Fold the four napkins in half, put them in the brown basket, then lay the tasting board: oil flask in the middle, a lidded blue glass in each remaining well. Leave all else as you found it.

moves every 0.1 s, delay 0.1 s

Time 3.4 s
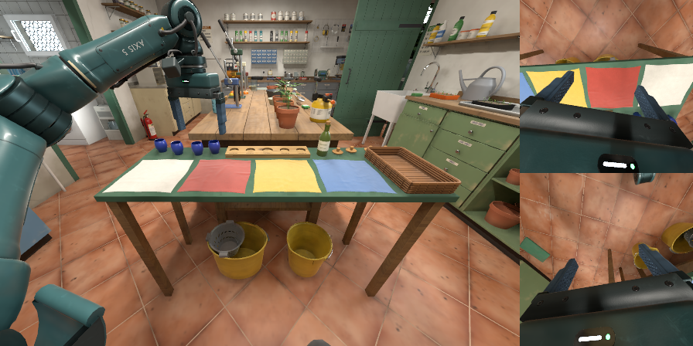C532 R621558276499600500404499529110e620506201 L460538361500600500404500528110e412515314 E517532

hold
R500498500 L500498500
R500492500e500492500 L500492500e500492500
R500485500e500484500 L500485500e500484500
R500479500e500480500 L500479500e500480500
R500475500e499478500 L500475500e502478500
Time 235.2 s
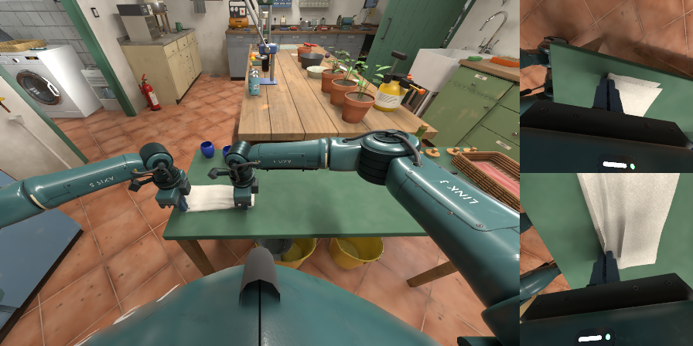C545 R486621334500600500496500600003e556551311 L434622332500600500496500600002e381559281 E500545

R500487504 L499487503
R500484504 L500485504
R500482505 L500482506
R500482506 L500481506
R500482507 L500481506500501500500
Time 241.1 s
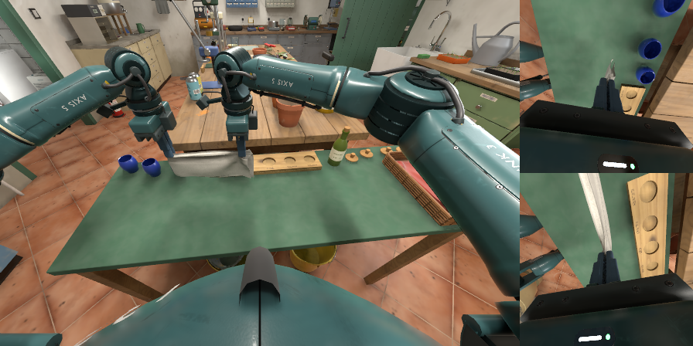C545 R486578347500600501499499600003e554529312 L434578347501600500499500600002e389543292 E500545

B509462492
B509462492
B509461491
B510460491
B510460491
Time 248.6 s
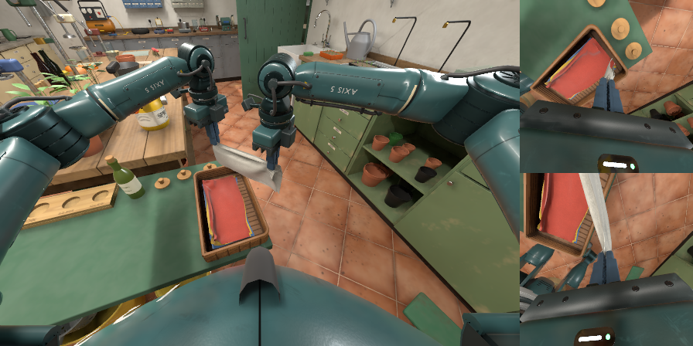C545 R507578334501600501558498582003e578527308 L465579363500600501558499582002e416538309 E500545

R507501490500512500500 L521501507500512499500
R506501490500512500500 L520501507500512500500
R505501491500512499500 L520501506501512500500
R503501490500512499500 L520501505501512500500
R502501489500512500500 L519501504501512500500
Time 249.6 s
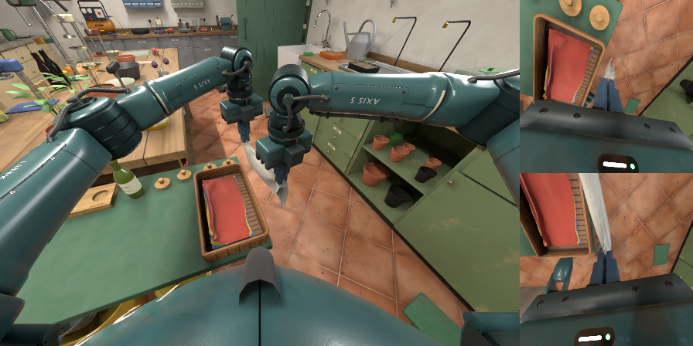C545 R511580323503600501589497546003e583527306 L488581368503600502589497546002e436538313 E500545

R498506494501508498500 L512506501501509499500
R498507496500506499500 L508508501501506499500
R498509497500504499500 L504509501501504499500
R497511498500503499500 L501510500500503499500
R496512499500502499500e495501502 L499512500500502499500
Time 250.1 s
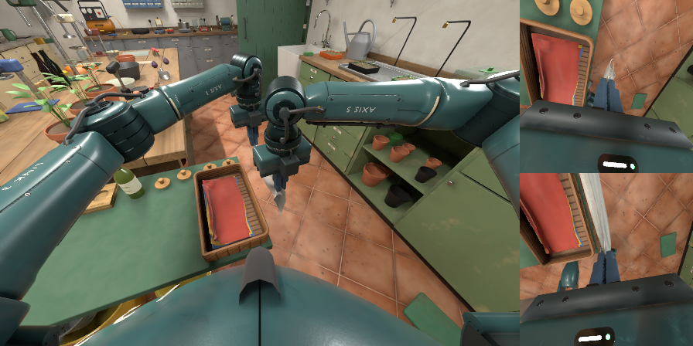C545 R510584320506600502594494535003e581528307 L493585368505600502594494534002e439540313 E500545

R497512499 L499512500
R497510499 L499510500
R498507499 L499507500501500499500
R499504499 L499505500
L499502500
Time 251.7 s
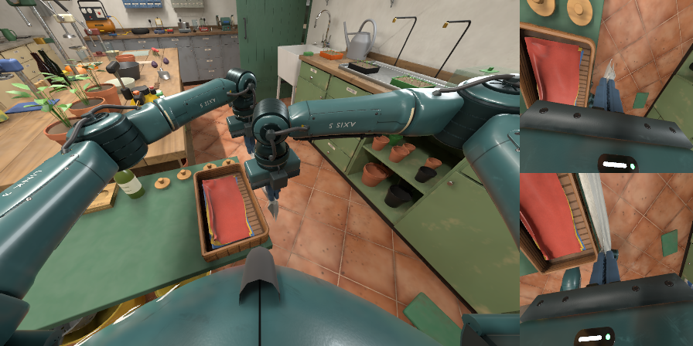C545 R506591318508600503594492532003e575529309 L489592367508600503594492532002e432544312 E500545

R487506495500500498500 L487507496500500499500
R486507495 L487507495501500498500
R486507494501500498500 L486506495
R486506494 L485506495501500498500
R487506495501500498500 L486506496
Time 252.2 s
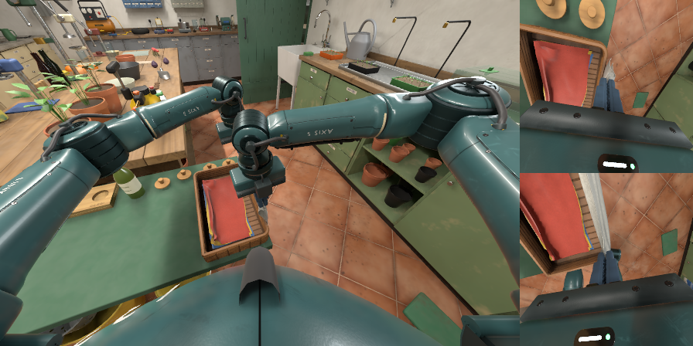C545 R498595316511599504594488532003e566531311 L481596365510599504594489532002e421547310 E500545

R487506495 L486506496500500498500
R486506495500500498500 L486506496501500498500
R485506495500500497500 L486506496501500497500
R486506494501500497500 L486506495501500497500
R486506494501500498500 L486506495501500497500
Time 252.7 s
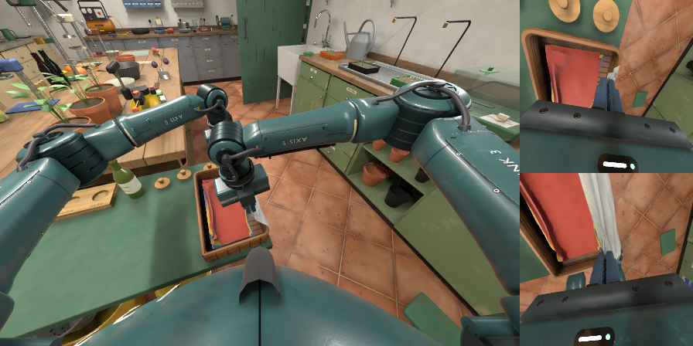C545 R491598313516599505593483532003e555532312 L474599362515599505593484532002e411550306 E500545

R487506495501500498500 L486506496501500497500
R487507495501500497500 L487507496501500497500
R487508495501500497500 L487508496501500497500
R487508495501500497500 L487508496501500497500
R487508495501500497500 L487508496502500497500
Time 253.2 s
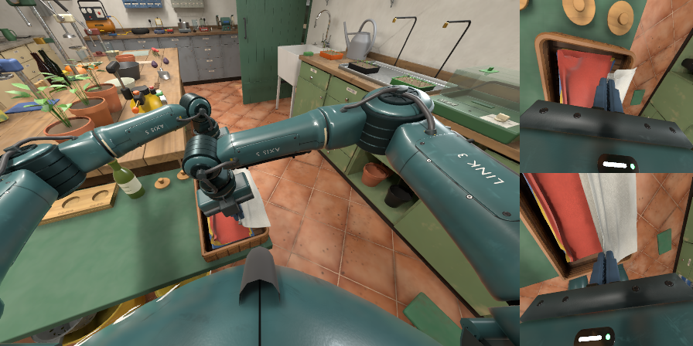C545 R483602311521598507592478531003e544534312 L466603359520598506592479532002e402554301 E500545

R487508495501499497500 L487509496502500497500
R487509495501499497500 L487509496501500497500
R488509495501500497500 L487509497501500497500
R488510495501500497500 L488510497501500497500
R488510495501500497500 L488510497501500497500
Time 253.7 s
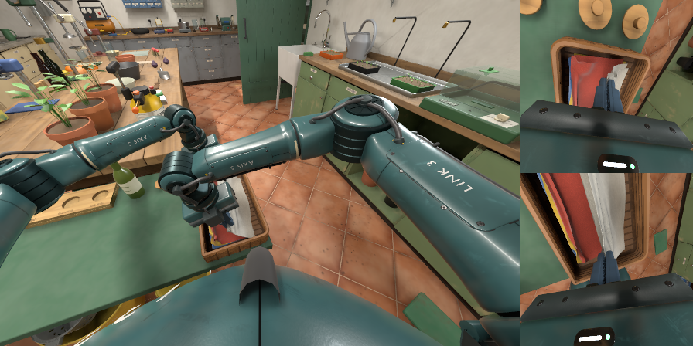C545 R476607308527596509591472531003e533537309 L459608357526596508591473531002e395557295 E500545

R490510496501500498500 L489510497501500498500
R491511496501500498500 L490510497502500497500
R492510496501500497500 L492510498
R493509497 L494509499501500498500
R496507498500500499500 L496507499501500498500
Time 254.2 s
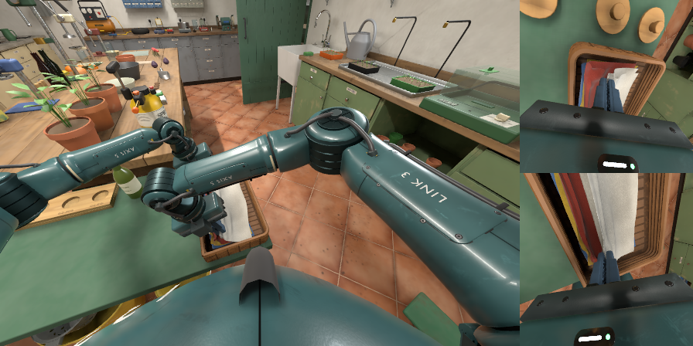C545 R471613306532594511589466531003e525540306 L454614355531595510590468531002e390559291 E500545

R499504499500500499500 L498505500
R499502499
L500500501
hold
hold
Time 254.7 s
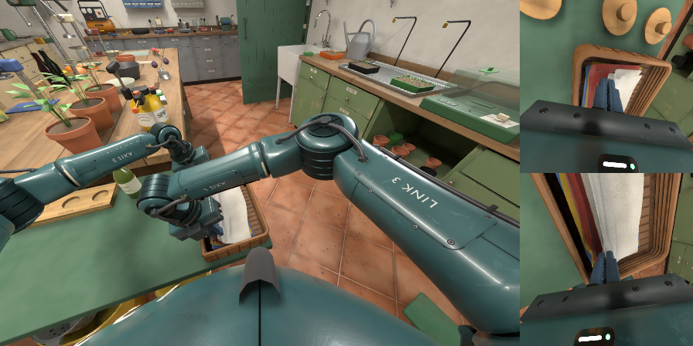C545 R470614306533594512589465530003e524541306 L453615355532594511589467530002e390560290 E500545

R500499500500500500513 L500500501500500500514
hold
hold
hold
L501499500
R499499500 L500498500
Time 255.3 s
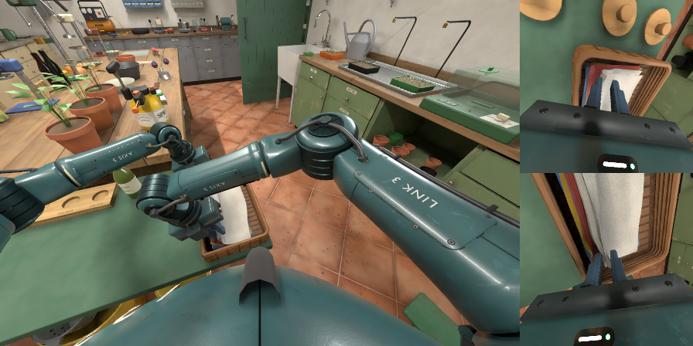C545 R470614306533594512589465530016e524541306 L453615355532594511589467530016e390560290 E500545

R498497499 L500496500
R496494498 L499494499
R495492498 L498492499
R495490498 L497491499
R495489499 L497489499
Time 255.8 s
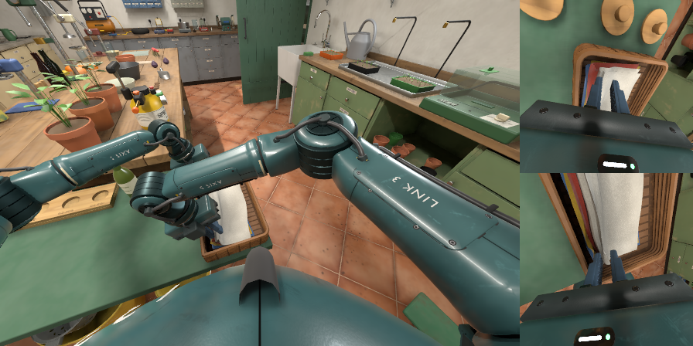C545 R468611305533594512589465530016e522539305 L453612355532594511589466530016e389558290 E500545

R496488499 L496488499
R497487499 L495487498
R498487499 L494486498
R500487500501499502503 L493487497500500501503
R503487501502498505500 L491488496499501502500
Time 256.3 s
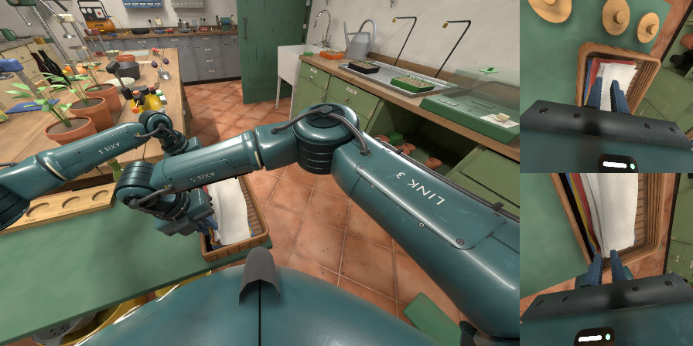C545 R467604305532594512589466531016e522536305 L450605354532594511589467530016e386555288 E500545

R507488503503497506506 L490488494499502503504
R512488504504496507500 L489488492499503504500
R516488505504496507500 L488489490499503504500
R520488506503496507500 L486490489499502504500
R523489507503496507505 L486490488498502504505
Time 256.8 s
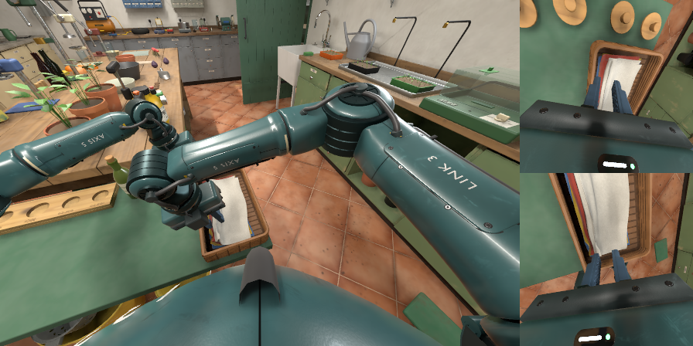C545 R473597307519596520590475535022e537529310 L444599349526596508592473527022e383552286 E500545

R526490507504497507500 L486490487498503504500
R527492508504497507503 L487491486499503505503
R528493509503496507500 L486491486499502505500
R527495510504496507506 L487491487499502504506
R526496510506496507500 L489491488499503503500
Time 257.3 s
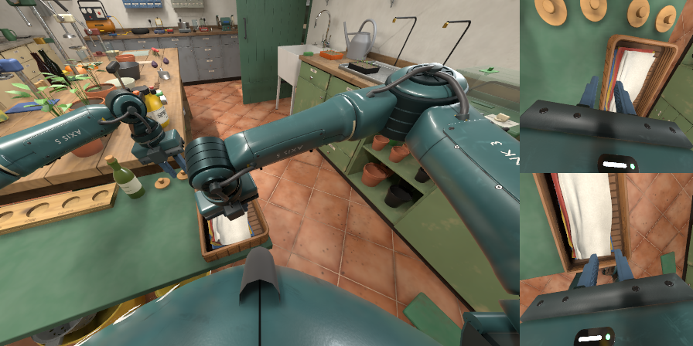C545 R487592311504596528591485540034e560526311 L436593342518598505595481524034e379548281 E500545

R527497511508496508507 L489492487499504503507
R529498513509496508500 L489492487499505504500
R531498513509496508507 L491491487499505504507
R533497513508496508500 L491492486499504503500
R534497514508496507507e553504477 L491492485500505503507
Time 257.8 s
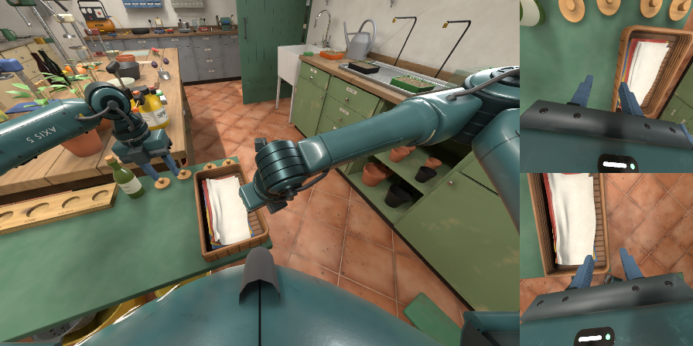C545 R503591318486590542589492545050e587528305 L430588335512599502598488516050e375546277 E500545

R536497515509496508500e555505469 L490492485500505504500
R537498514509496508507 L491493486499504504507
R538498515509496507500 L492493485499504503500
R538497515509496507506 L493493485499504503506
R537498514508496507500 L493494486499504503500
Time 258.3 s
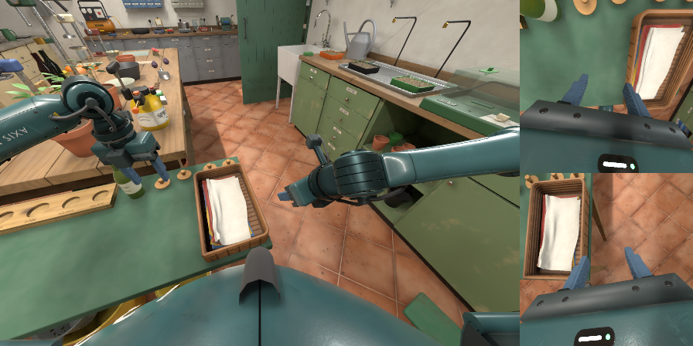C545 R524590326470578555586497551068e616533283 L425584327506600501600494508068e372543271 E500545

R534498513507497506505 L494495487500504503505
R531499513506497505500 L494496488500503502500
R527499511505497505500 L495497490499503502500
R522499509504498504500 L496497492499502502500
R516499507503499503503 L498498494500501501503
